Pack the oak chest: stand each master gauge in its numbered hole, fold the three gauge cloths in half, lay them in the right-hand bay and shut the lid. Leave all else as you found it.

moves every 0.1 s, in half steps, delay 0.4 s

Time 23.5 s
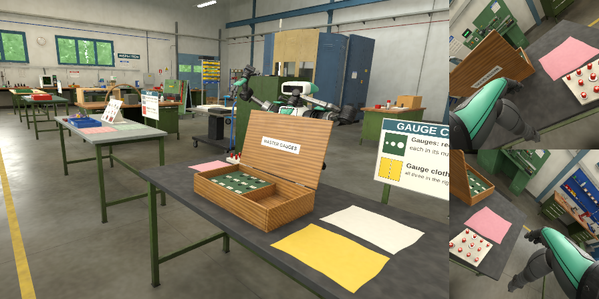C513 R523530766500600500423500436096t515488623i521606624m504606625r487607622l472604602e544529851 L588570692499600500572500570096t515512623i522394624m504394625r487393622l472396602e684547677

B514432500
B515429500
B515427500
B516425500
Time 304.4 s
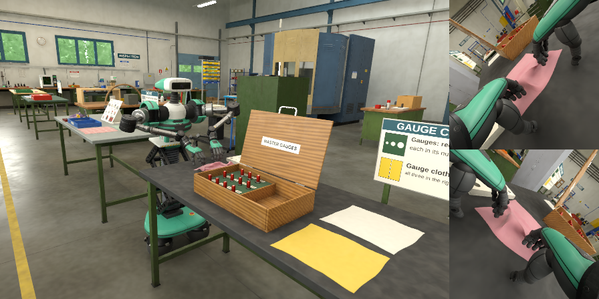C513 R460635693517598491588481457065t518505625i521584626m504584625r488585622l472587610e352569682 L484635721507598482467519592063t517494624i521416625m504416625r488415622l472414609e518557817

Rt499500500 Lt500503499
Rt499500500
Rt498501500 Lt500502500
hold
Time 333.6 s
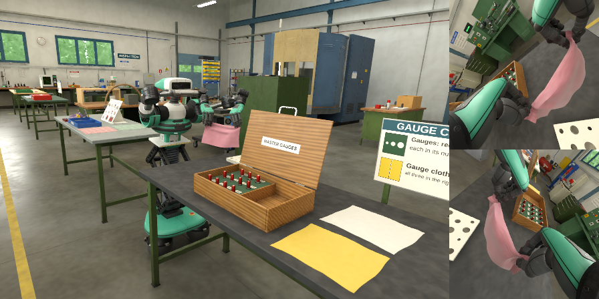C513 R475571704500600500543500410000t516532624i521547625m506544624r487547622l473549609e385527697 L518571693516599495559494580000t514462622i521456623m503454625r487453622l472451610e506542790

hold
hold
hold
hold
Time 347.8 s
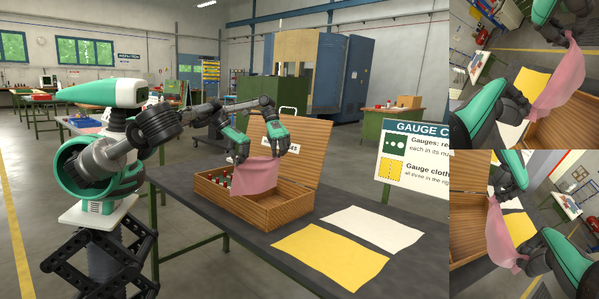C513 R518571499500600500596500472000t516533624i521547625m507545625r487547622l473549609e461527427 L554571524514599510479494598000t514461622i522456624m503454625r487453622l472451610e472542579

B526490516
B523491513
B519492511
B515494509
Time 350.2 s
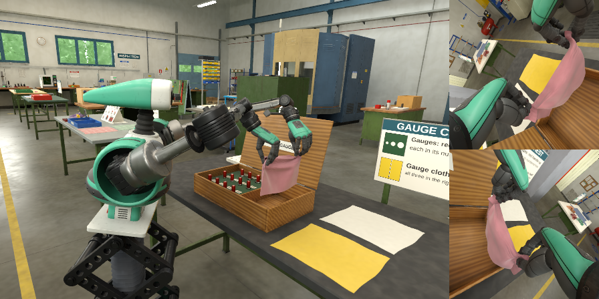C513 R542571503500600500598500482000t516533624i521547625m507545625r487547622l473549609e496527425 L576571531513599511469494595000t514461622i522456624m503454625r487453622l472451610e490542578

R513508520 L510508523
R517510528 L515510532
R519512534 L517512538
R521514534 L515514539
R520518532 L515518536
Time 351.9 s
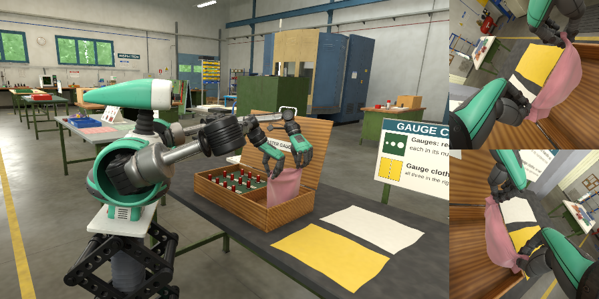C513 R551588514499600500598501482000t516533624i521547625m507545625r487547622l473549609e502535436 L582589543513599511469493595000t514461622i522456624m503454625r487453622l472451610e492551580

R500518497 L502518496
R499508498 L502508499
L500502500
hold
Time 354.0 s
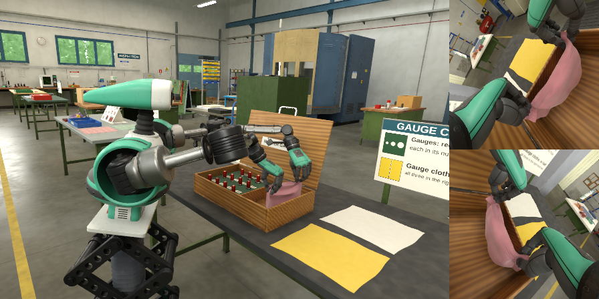C513 R550604513499600500598501482000t516533624i521547625m507545625r487547622l473549609e504541436 L582604543513599511469493595000t514461622i522456624m503454625r487453622l472451610e491557582

R477518523 L480518523e479506532
R477520523 L478520524e478510530
R479522522497500500500 L480522523497502500500
R480522520 L482524522
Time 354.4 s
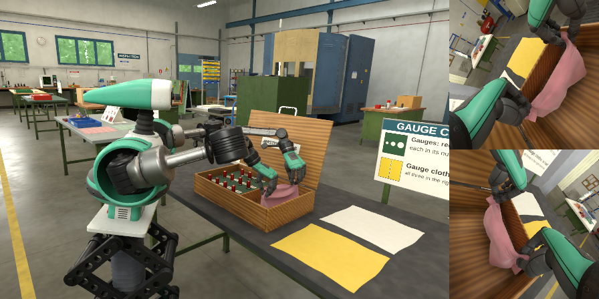C513 R546609517501600499598499482000t516533624i521547625m507545625r487547622l473549609e504542441 L578609547514598510469495595000t514461622i522456624m503454625r487453622l472451610e487559590

R480524520 L482524522
R482524519499498498500 L480524520499500498500
R482524519 L482526519
R480524520499500498500 L482526519499500498500
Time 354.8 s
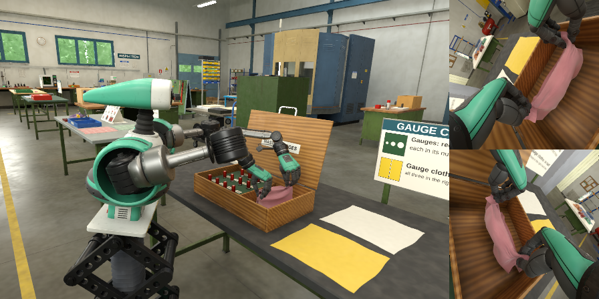C513 R542614522502600497598498482000t516533624i521547625m507545625r487547622l473549609e504543446 L574614552516598508470497595000t514461622i522456624m503454625r487453622l472451610e483561596

R482526519e502522522 L483524521499500498500
R482526519499500498500e505536519 L483526521
R482526519e507548515 L485526519
R482522519e504544515 L485524519499500498500
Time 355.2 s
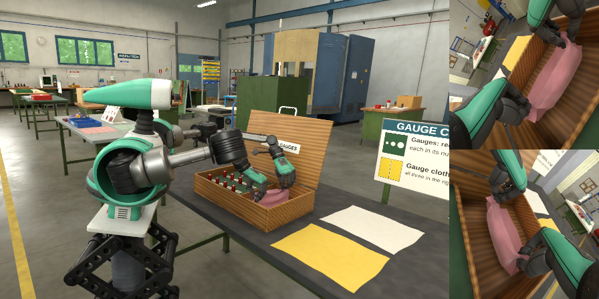C513 R538619526503600496598497483000t516533624i521547625m507545625r487547622l473549609e504546451 L570619556516598507469498595000t514461622i522456624m503454625r487453622l472451610e479563600

R484522518499500498500e503544513 L484522518
R487518513e501538512 L487518515
R492512509e501526504 L492512509
R497504502e500510500
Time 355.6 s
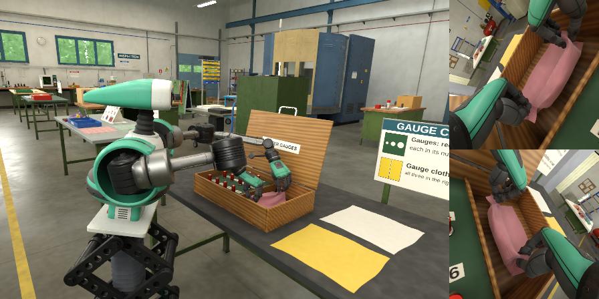C513 R535624530504600495598496482000t516533624i521547625m507545625r487547622l473549609e505552455 L567624559517598507469499595000t514461622i522456624m503454625r487453622l472451610e475566604

Re500504500
hold
L500500500
hold
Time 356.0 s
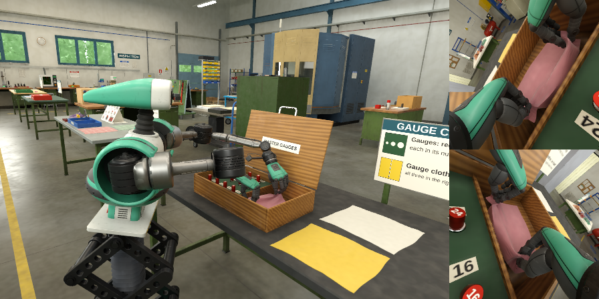C513 R532627533504600494598495482000t516533624i521547625m507545625r487547622l473549609e505559457 L564627563518598506469500595000t514461622i522456624m503454625r487453622l472451610e473567606

hold
hold
hold
hold
R498492501e502506496 L500492500
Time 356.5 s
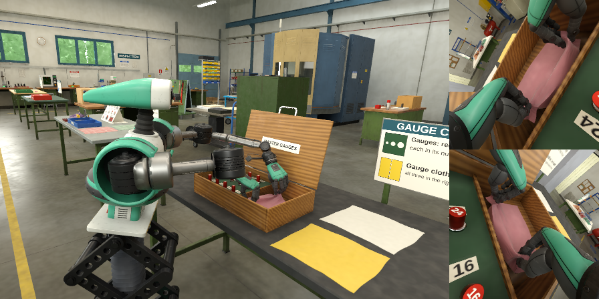C513 R532628533504600495598495482000t516533624i521547625m507545625r487547622l473549609e505560457 L564628562517598506469499595000t514461622i522456624m503454625r487453622l472451610e472567606

R498484501501500502500e502510493 L498484501
R498470501502500503500e503508490 L498470504501500502500
R500456503505500504500e501486492 L498456504505500504500
R498450504505500504500 L498448504506500505500
R498446504505500504500 L498446504505500504500
R496446505504500505500 L498446507504498502500
R495446506 L498448507502498503500e497472500
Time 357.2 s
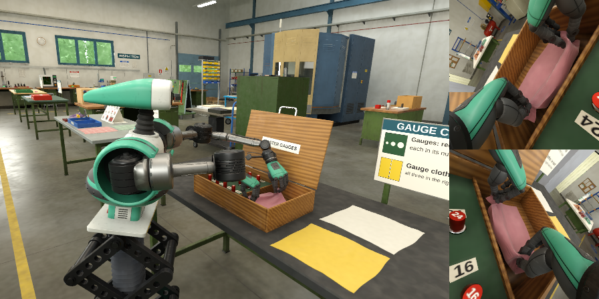C513 R532626533504600495598496482000t516533624i521547625m507545625r487547622l473549609e506561456 L564626563517598506469499595000t514461622i522456624m503454625r487453622l472451610e472566607

R495448509501500502500 L496448508
R495448509 L495448509501500502500
R495450509 L495448509
R496454508 L495452509
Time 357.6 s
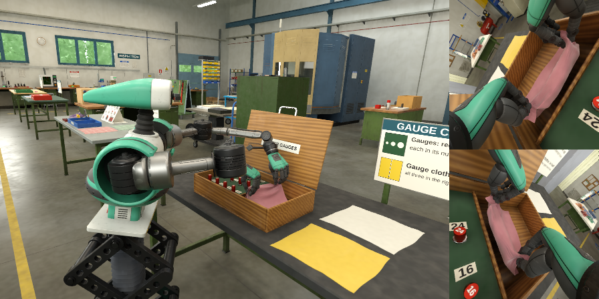C513 R532614534501600499598499482000t516533624i521547625m507545625r487547622l473549609e506556455 L564614564515598510469495595000t514461622i522456624m503454625r487453622l472451610e472562606

R496464505 L496464508
R496476505 L498476504
R497488502
L500496500
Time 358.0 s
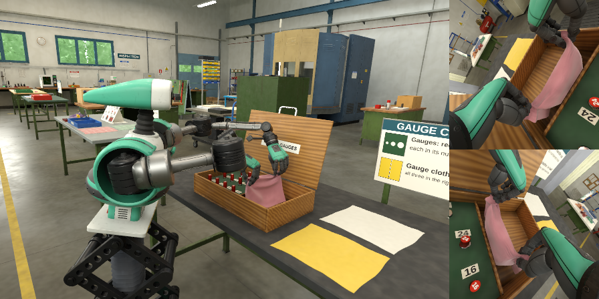C513 R531604536500600500598500482000t516533624i521547625m507545625r487547622l473549609e505552456 L563604566513598511469494595000t514461622i522456624m503454625r487453622l472451610e472557607

hold
hold
hold
hold
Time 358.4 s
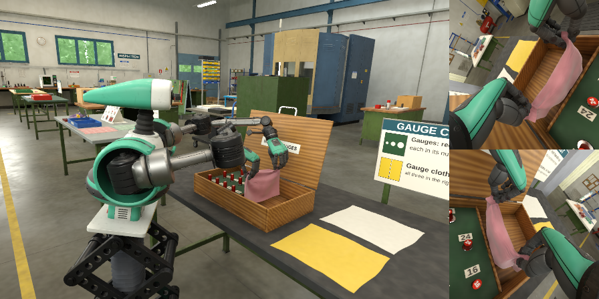C513 R530598538500600500598500482000t516533624i521547625m507545625r487547622l473549609e504549457 L562598567513598511469494595000t514461622i522456624m503454625r487453622l472451610e471556607

hold
hold
hold
hold
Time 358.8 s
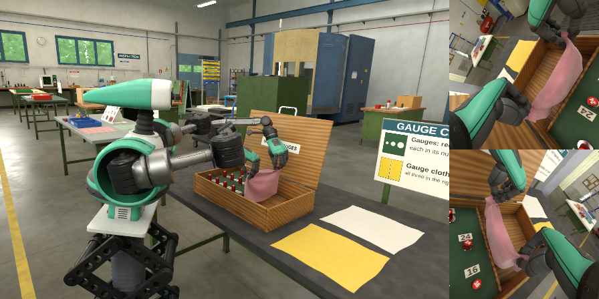C513 R530598537500600500598500482000t516533624i521547625m507545625r487547622l473549609e504549457 L562598567513599511469494595000t514461622i522456624m503454625r487453622l472451610e471556607

hold
hold
hold
hold
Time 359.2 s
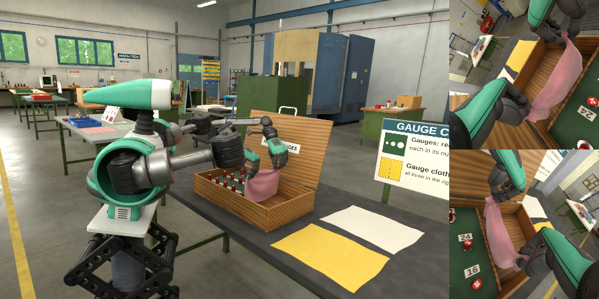C513 R530598537500600500598500482000t516533624i521547625m507545625r487547622l473549609e504550457 L562598567513599511469494595000t514461622i522456624m503454625r487453622l472451610e471556607

hold
R498504501 L500500500
R497508502 L500504500
R494518505 L499508498
R489526506 L497512500
R491532505 L499516496
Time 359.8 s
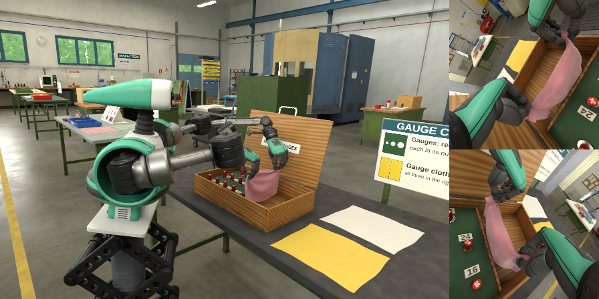C513 R530598537500600500598500482000t516533624i521547625m507545625r487547622l473549609e504550457 L562598567513599511469494595000t514461622i522456624m503454625r487453622l472451610e471556607

R494530499 L502520493
R503528490501500502500 L509520485501500502500
R511524481 L514520479
R517520476504500502500 L519520472503500500500
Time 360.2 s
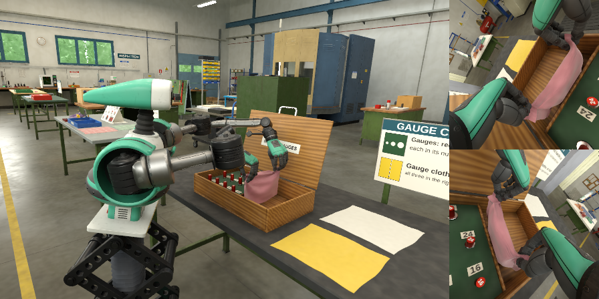C513 R529603538500600500598500482000t516533624i521547625m507545625r487547622l473549609e504551458 L562600567513599511469494595000t514461622i522456624m503454625r487453622l472451610e471556607

R519518475 L520520474503500500500
R519516475 L519518475e524496479
R519516475501500502500 L517518476501500502500
R517518476 L518520478
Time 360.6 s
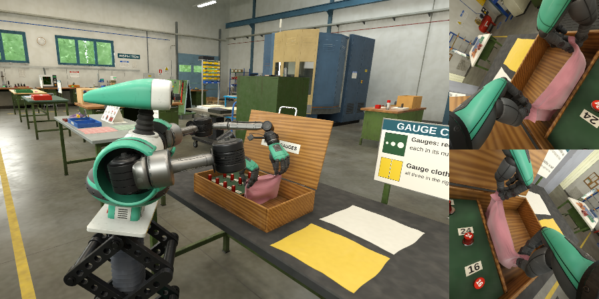C513 R530608537499600500598501482000t516533624i521547625m507545625r487547622l473549609e505554456 L563604564512599511469493595000t514461622i522455624m503454625r487453622l472451610e473558605

R517520476501500502500 L517524476503500500500
R516522478501500502500 L517526479
R516524478 L514526482
R514526482501502502500 L512528483501498502500
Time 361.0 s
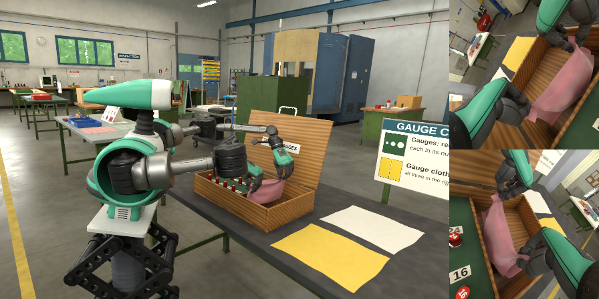C513 R533611532499600502598502482000t516533624i521547625m507545625r487547622l473549609e506555451 L567608559512599513469492595000t514461622i522456624m503454625r487453622l472451610e478558601

R512526483 L513528485
R512526483501502502500 L512530486
R512526483501502502500 L512532486
R512526486 L512530486502500499500
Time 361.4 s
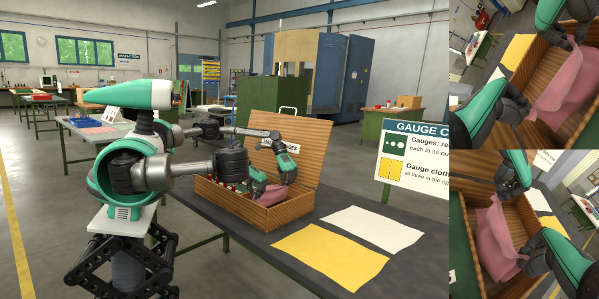C513 R537617527497600503598503482000t516533624i521547625m507545625r487547622l473549609e507557446 L571614554511598514469490594000t514461622i522456624m503454625r487453622l472451610e482560597

R511528484501502502500 L512532486503500500500
R511528484 L509530485
R512526483503504500500 L509530485
R512524486 L510530487
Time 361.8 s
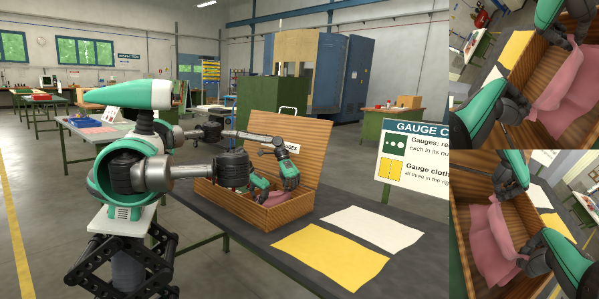C513 R540622524496600504598504480000t516533624i521547625m507545625r487547622l473549609e508560443 L574621551510598515468489594000t514461622i522456624m503454625r487453622l472451610e485562594

R510524487 L511528489501500502500
R507518489500502500500 L507522489
R505512491 L505512494e507498487
L503504498
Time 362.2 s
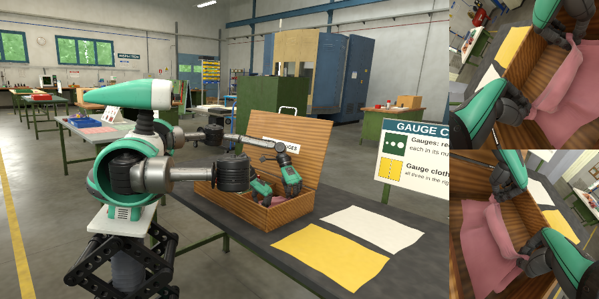C513 R542628521496600505597505478000t516533624i521547625m507545625r487547622l473549609e508563441 L576627548510598516468488594000t514461622i522456624m503454625r487453622l472451610e487565590

hold
hold
R500500500 L500500500
hold
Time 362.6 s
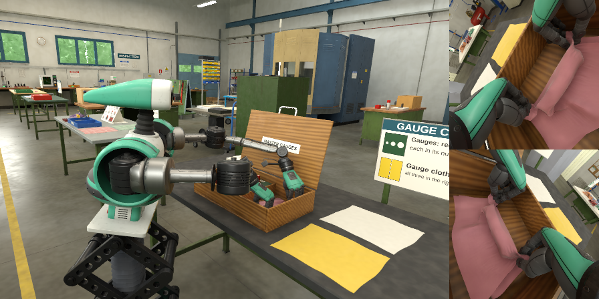C513 R544632519496600505597505477000t516533624i521547625m507545625r487547622l473549609e508564439 L577631547509598516468487594000t514461622i522456624m503454625r487453622l472451610e489567586

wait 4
R500496500499500498500 L500498500499500498500
R502492499496502498500 L502496499498502497500
R504488495494504495500 L502492499495504494500
R507484492491506492500 L503488498493504491500
R507480492490506490500 L505486496491506489500
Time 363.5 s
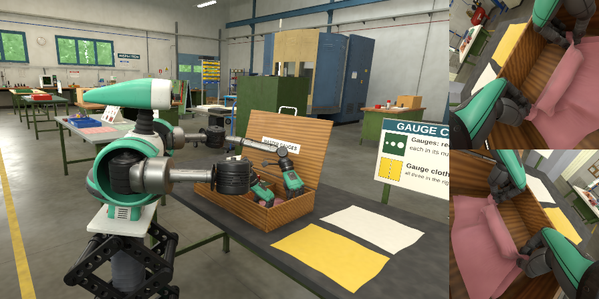C513 R544632519496600505597505477000t516533624i521547625m507545625r487547622l473549609e508564439 L577631547509598516468487594000t514461622i522456624m503454625r487453622l472451610e490567586

R507478492488506491500 L504488495490506490500
R507480489487508490500 L504488495490506490500
R507480489487508490500 L503488498490506490500
R508478491489506489500 L505488496491508489500
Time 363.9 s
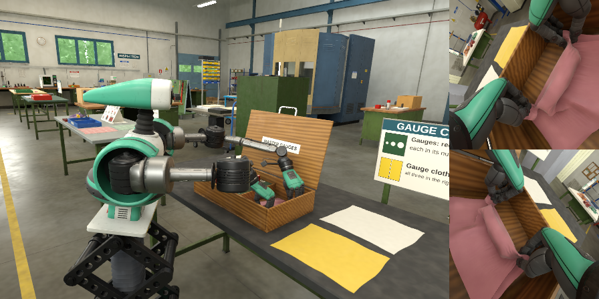C513 R545630518498600502597502475000t516533624i521547625m507545625r487547622l473549609e508563441 L578630546512598514470491595000t514461622i522455624m503454625r487453622l472451610e489567588

R508478491490506490500 L505488496490508487500
R508480491490508490500 L504488495491506489500
R507482492490506490500 L503488498490504490500
R505486494491504492500 L503490498494504492500
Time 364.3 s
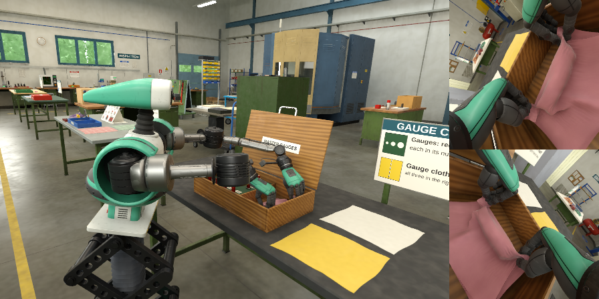C513 R547626516505600494595493470000t516533624i521547625m507545625r487547622l473549609e508560444 L579628545519598506473499596000t514461622i522456624m503454625r487453622l472451610e487569590

R502490496494504495500 L502494499496504495500
hold
L500498500499500498500
hold
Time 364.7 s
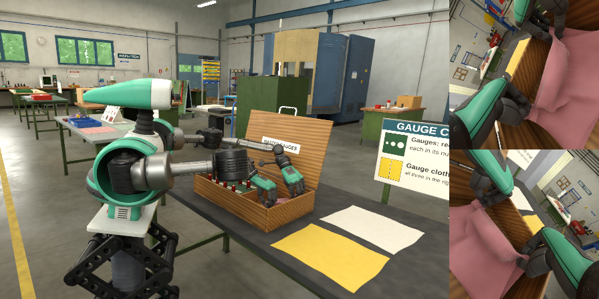C513 R549622514512598486593484466000t516533624i521547625m507545625r487547622l473549609e507558447 L580625544527596499478507597000t514461622i522456624m503454625r487453622l472451610e485570592

hold
hold
hold
hold
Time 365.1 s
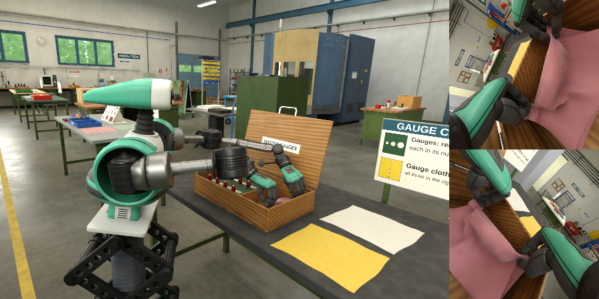C513 R549620513515597482592480465000t516533624i521547625m507545625r487547622l473549609e507557449 L581624543530595496480511597000t514461622i522455624m503454625r487453622l472451610e485571593

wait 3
R500502500 L500502500
R498508501 L500504500
R497516502 L498510501
R495520504 L498512501
R494524505 L497514502
R493524508501498502500 L497514502501500502500
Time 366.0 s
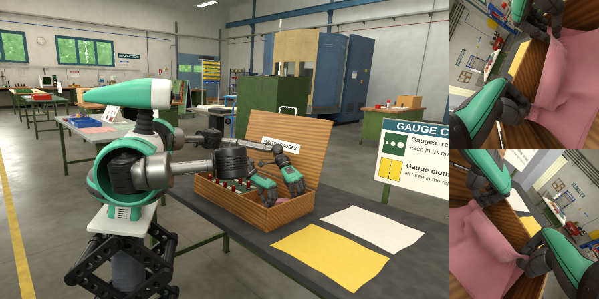C513 R549620513515597482592480465000t516533624i521547625m507545625r487547622l473549609e507557449 L581624544530595496480511597000t514461622i522455624m503454625r487453622l472451610e485571593

R492522509504498505500 L496514505504498505500
R490520510508498507500 L495514506506496508500
R489518511512498509500e503520488 L493512508510494510500
R489514511514498512500 L492510509511494511500
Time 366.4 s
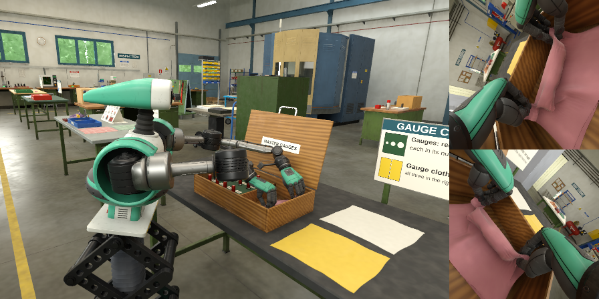C513 R549625514514597482592480465000t516533624i521547625m507545625r487547622l473549609e507559450 L580627544530595496480511597000t514461622i522455624m503454625r487453622l472451610e485572593

R489512511514496512500 L492508509511494511500
R490510513511496511500 L492506509511494511500
R490510510509498508500 L493508508509496508500e507486492
R495506506506498505500 L496504505506496505500
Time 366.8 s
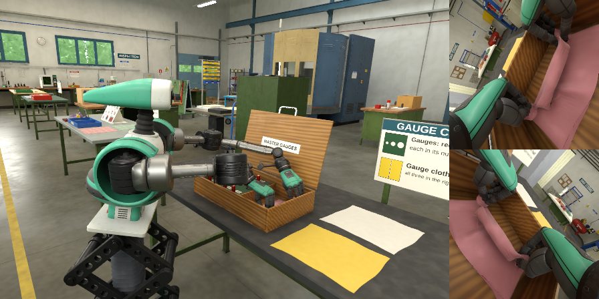C513 R546629516510599489593487466000t516533624i521547625m507545625r487547622l473549609e507562449 L579630545525597502476504597000t514461622i522456624m503454625r487453622l472451610e485572592

L500502503502498503500
L500500500
hold
hold
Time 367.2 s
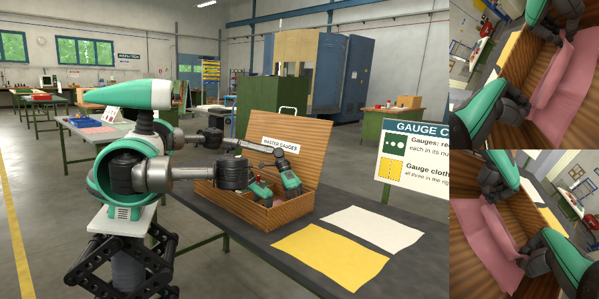C513 R544631519503600496594496467000t516533624i521547625m507545625r487547622l473549609e508564447 L577631547518598509473496596000t514461622i522456624m503454625r487453622l472451610e486570591

hold
hold
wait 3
R498492501 L498494501
R498484501501500502500 L495486504
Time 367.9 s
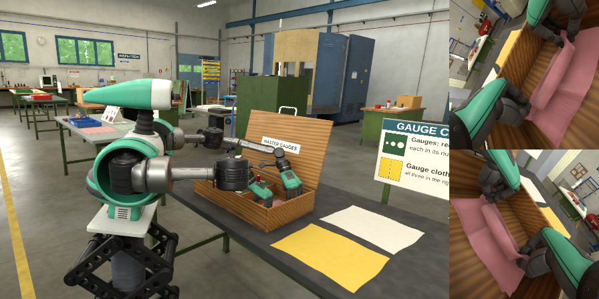C513 R544632519502600497594497467000t516533624i521547625m507545625r487547622l473549609e508565446 L577632548517598510473495596000t514461622i522456624m503454625r487453622l472451610e487569590

R497472502501502502500 L495472506503502500500
R497462502501502502500 L495460509
R496454505 L492454509503502500500
R496452505501500502500 L490452510503502500500
R493454508502502503500 L491452512504502502500
R493452511 L491452515504502502500
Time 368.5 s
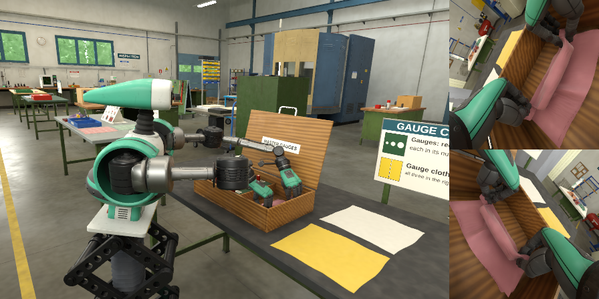C513 R544629519502600498594498467000t516533624i521547625m507545625r487547622l473549609e508563446 L577629548517598510473495596000t514461622i522455624m503454625r487453622l472451610e486568591

R490456513 L488456517e490474513
R486456518 L485458519
R483460524501500502500 L483460524
R480460526 L483460524
